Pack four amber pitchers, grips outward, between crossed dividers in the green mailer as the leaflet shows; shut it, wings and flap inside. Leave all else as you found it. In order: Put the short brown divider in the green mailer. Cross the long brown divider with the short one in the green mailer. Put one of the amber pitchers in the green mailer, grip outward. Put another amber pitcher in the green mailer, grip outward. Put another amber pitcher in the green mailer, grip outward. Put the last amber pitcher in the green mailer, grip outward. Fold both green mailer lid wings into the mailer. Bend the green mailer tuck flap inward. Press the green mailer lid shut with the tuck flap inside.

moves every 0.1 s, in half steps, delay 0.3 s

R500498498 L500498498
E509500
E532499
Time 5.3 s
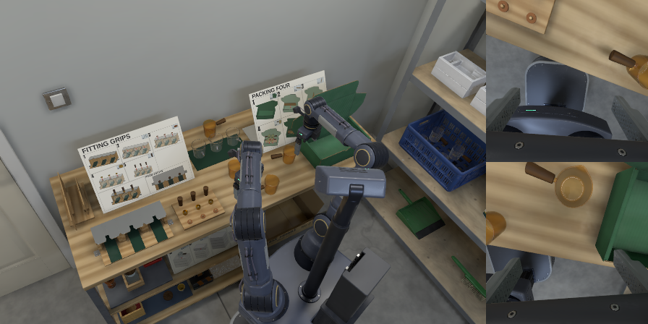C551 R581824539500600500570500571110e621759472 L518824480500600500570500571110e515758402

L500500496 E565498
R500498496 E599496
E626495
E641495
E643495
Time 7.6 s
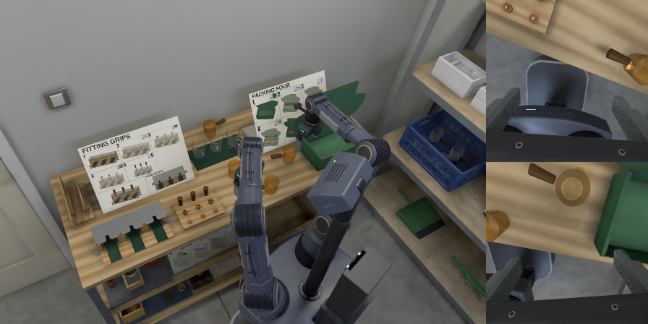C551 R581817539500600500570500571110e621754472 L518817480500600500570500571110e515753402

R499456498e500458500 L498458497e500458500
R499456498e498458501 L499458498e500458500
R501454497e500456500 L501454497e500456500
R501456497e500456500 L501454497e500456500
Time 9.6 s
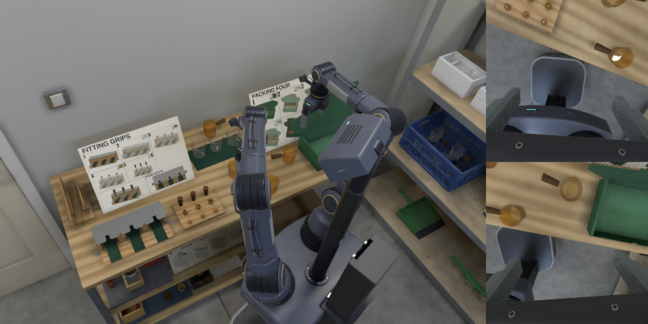C551 R581783539500600500570500571110e621718472 L518783480500600500570500571110e515717402

R471508466481500519500 L429524467504500502460
R463510457476500525460 L409532458505500504460
R459512455472500527460 L404534457505500504460
R461512454472500527460 L403534455505500504462
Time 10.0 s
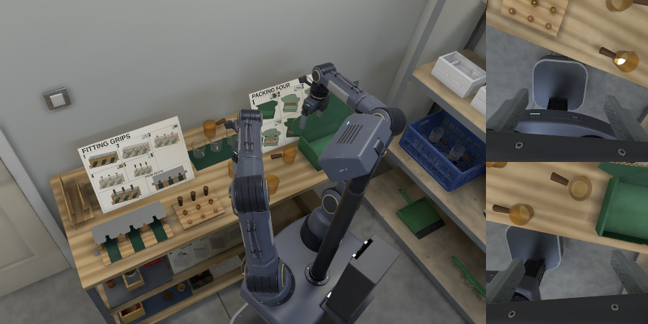C551 R578785536492599492570512571089e620718472 L509786476499600501570500571076e512716398

R462510455472500527472 L404532457505500504500
R462510455472500527500 L403534455504502507500
R461510456472500527500 L403534455504502507500
R461508456472500527500 L406534456505500504500
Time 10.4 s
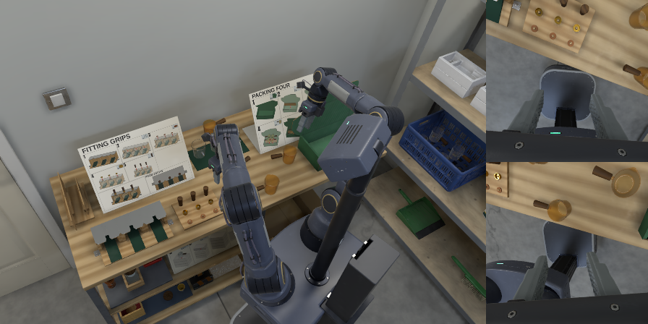C551 R570787528476594475566535567039e620718473 L492793469497600504571499571047e508716392

R462508455472500527500 L404534457505500504500
R463508457475500528500 L407534457503500505500
R463508457473500529500 L404534457504500507500
R463508457472500527500 L414528462506500506500
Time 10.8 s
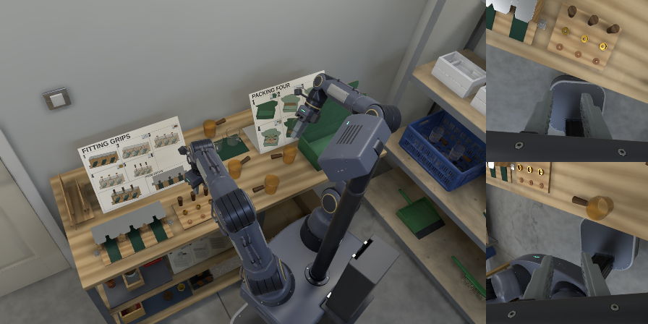C551 R562789519458580457557560557032e618718476 L471800460493599508571499570032e503717387

R465508456472500527500 L430522468
R466506458472500527500 L456514478502500503500
R464506459472502527500 L479508490
R465506460472500527500
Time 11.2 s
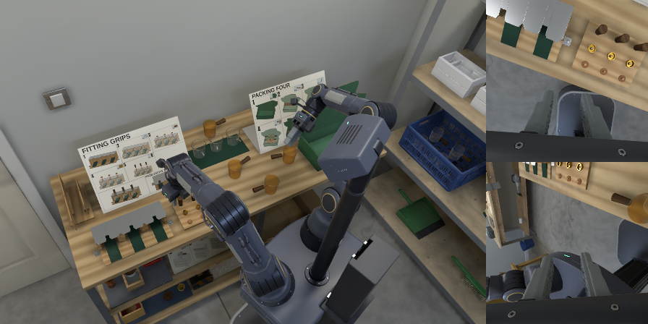C551 R553792509443558442541581542032e616720481 L451807452490599511571499570032e498719386

R467506459472500527500 L501498497
R467504459472500527500
R465504460472500527500
R466504462472500527500
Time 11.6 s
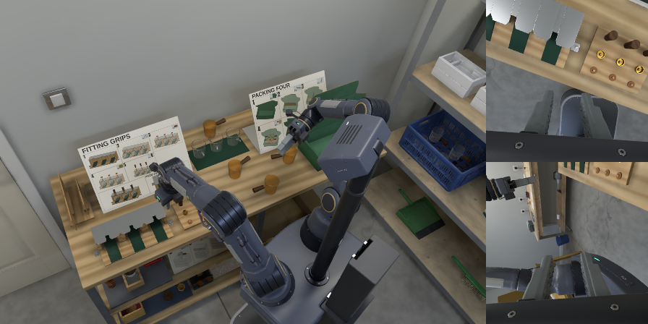C551 R546793501434533433523594524032e612722488 L448808451489599511571500570032e497719386

R470504464474502526500
R473504465477502524500
R477504472481500519500
R485502481487500513500
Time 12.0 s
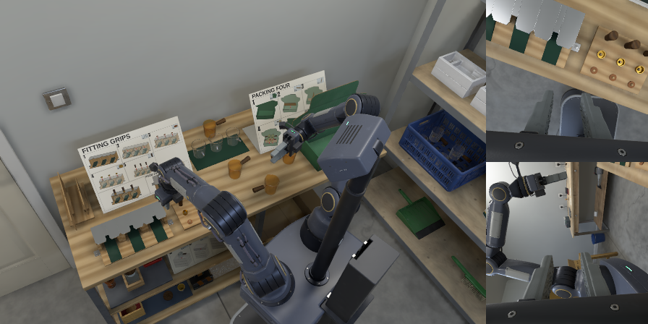C551 R538794494430506429504600504032e608727498 L448808451489599511571500570032e497719386

hold
hold
R502498499500500500500
hold
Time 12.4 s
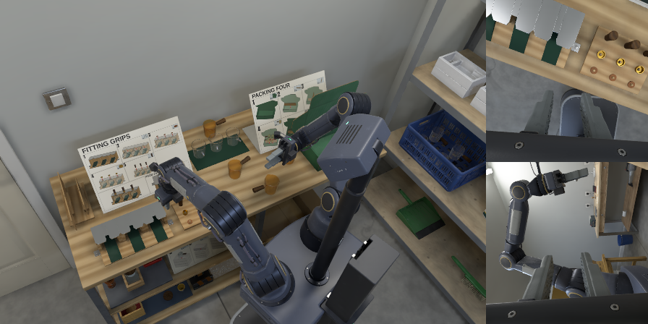C551 R535795490429492430494600494032e604732504 L448808451489599511571500570032e497719386

R501500497
hold
L503498498
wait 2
L501498497
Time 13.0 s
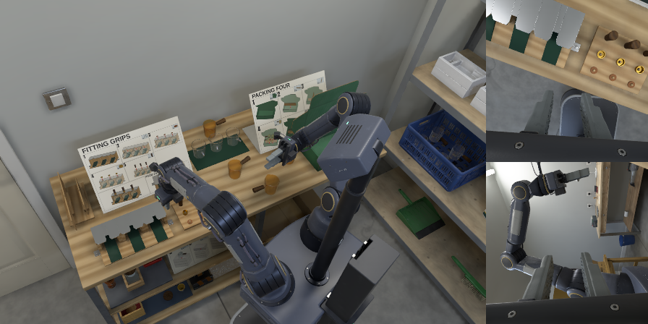C551 R535795490429492430494600494032e604732505 L448808451489599511571500570032e497719386

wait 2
B503504495
B511513483
B522525469
B531534456
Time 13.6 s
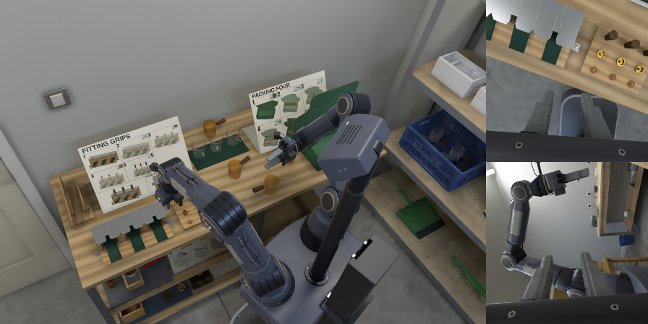C551 R535795490429492430494600494032e604732504 L448808451489599511572500570032e497719386

B538541447
B540543443
B540542444
B536538450
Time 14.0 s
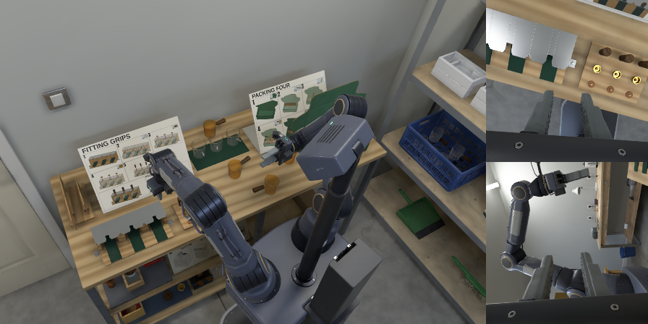C551 R529795493423492437494600495032e600732501 L438808462490599512578500563032e484719391

B528531459
B518521473
hold
R507498498
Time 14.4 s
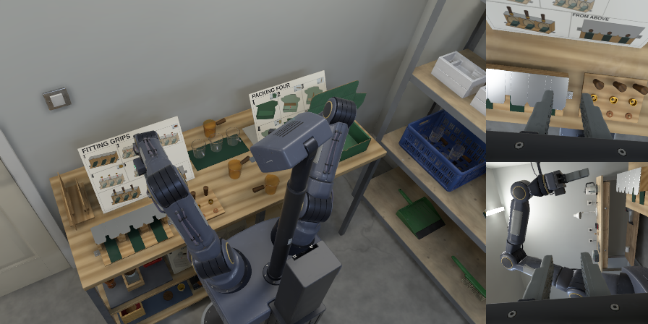C551 R518795500413492451493600496032e590732495 L424809485493599514587500549032e455719409

hold
hold
hold
hold
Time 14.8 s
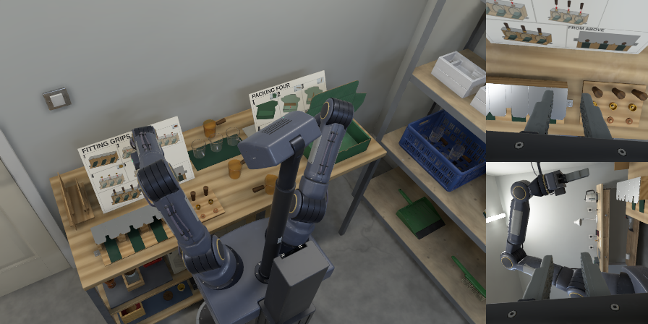C551 R519795500412492453493600496032e589732494 L424808487493599514588500547032e452719411

hold
hold
L481506494
L458514493502500501500
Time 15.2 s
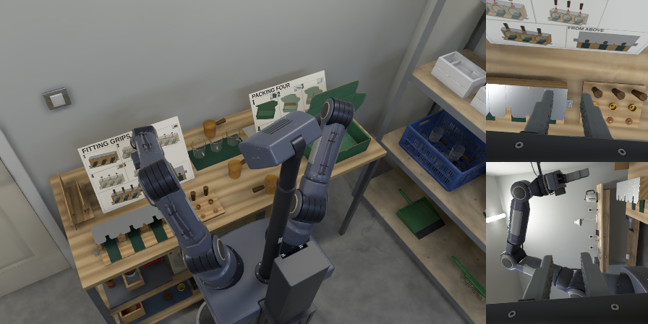C551 R518795500412492453493600496032e589732494 L424808487493599514588500547032e452719411

L430524489504500501500
L411530489506500502500
L401534485507500504500
L397534484507500504500
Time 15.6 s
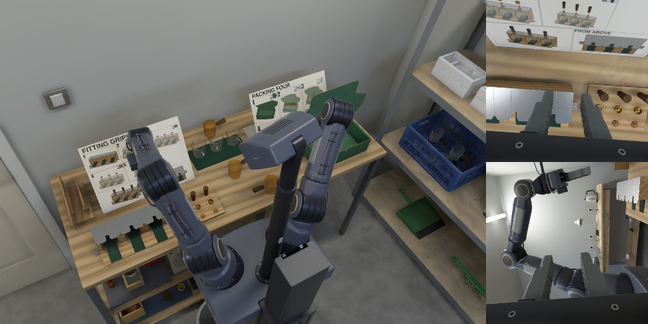C551 R518795500412492453493600496032e589732494 L416811486492599515588500547032e450720412

L397534484506500505500
L398534486506500505500
L398534486506500502500
L397534484506500502500
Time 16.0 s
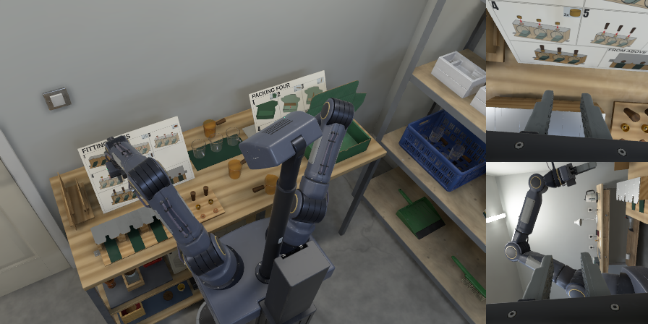C551 R518795500412492453493600496032e589732494 L397818484491598519588499547032e444724415

L398534486507500504500
L398534486506500505500
L403532487506500505500
L408532486505500504500
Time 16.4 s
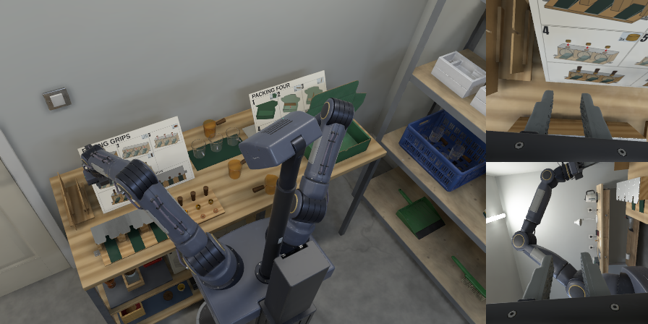C551 R518795500412492453493600496032e589732494 L373826481488597523588499547032e431733420

L425526488506500502500
L448516492
L477506496503500503500
L493500499
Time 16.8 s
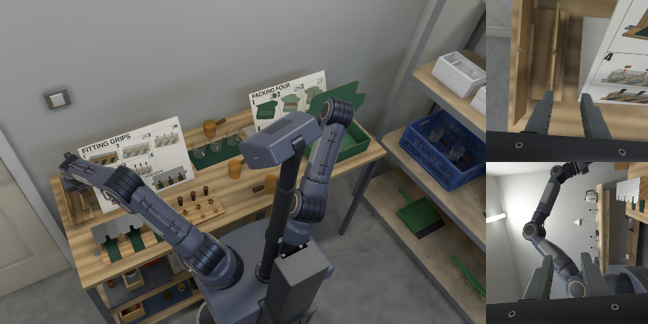C551 R518795500412492453493600496032e589732494 L354833479487596526589500546032e421744422

hold
hold
hold
hold
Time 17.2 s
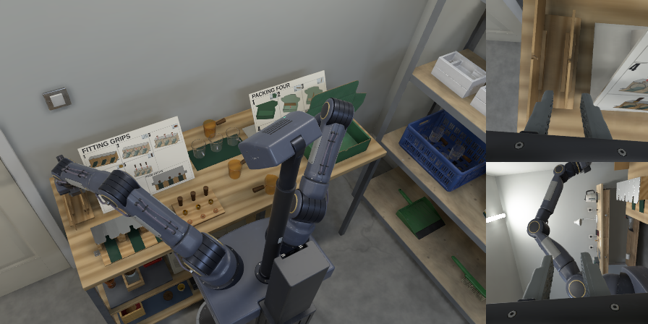C551 R518795500412492453493600496032e589732494 L350834478486595528589500546032e419747422

hold
L503496500
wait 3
L500518506
L498540511500502500500
L494560516
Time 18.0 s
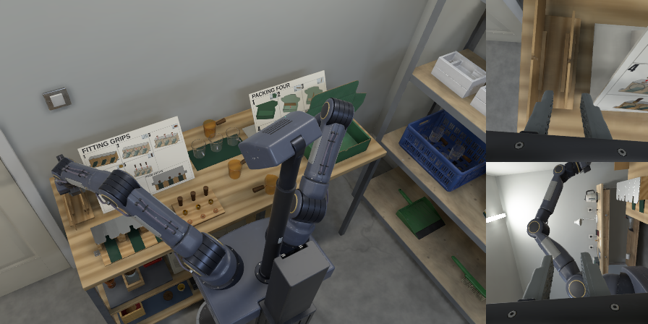C551 R518795500412492453493600496032e589732494 L351834479486595528589500546032e419747422

L493566518
L493562518500500500500
L494552516
L495542512
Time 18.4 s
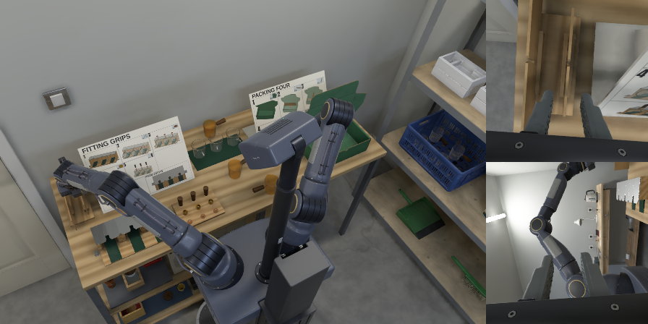C551 R518795500412492453493600496032e589732494 L350841481486595528589500546032e416751425

L498532509
L499516504
L500504500
L501498498
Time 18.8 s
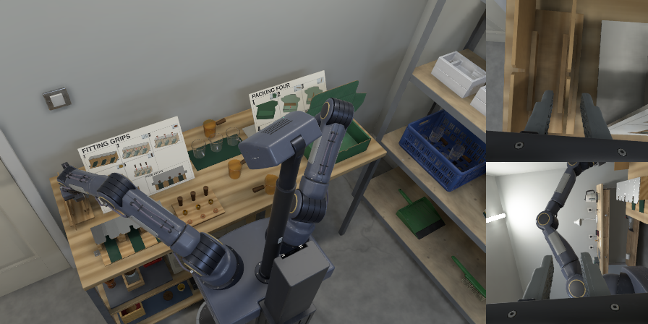C551 R518795500412492453493600496032e589732494 L348854485486595527589500546032e412761429

L501498498500500500468
hold
hold
hold
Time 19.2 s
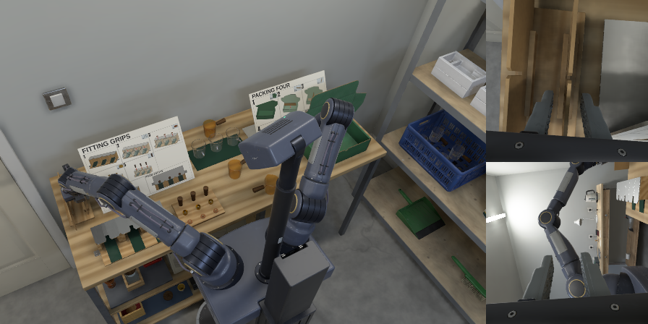C551 R518795500412492453493600496032e589732494 L348855485486595527589500546032e412762429

hold
hold
hold
hold
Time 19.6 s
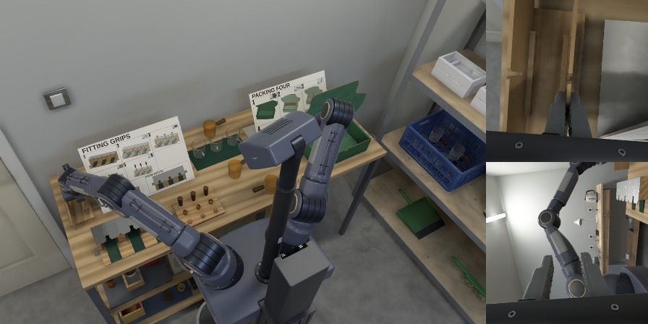C551 R518795500412492453493600496032e589732494 L348855485486595527589500546003e412762429

R483500496500498503500 L503480500
R458500493499496507500 L503460500
R430498489496494510500 L501440498
R411498486497494513500 L501430496
R400498484497492516500 L502412494
R398498483496492517500 L508402488503500497500
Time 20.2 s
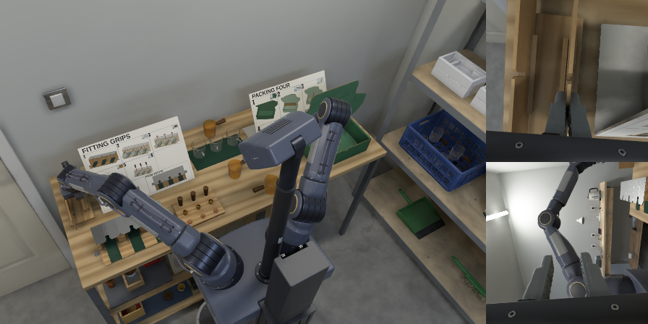C551 R510795499414488450489599495032e585734499 L348849485486595527589500546003e414758428

R397498484496494517500 L514400469505500491500
R395498483496494517500 L521404449509500487500
R394498484496494517500 L528410434512500484500
R394498484494496519500 L532416430513500482500
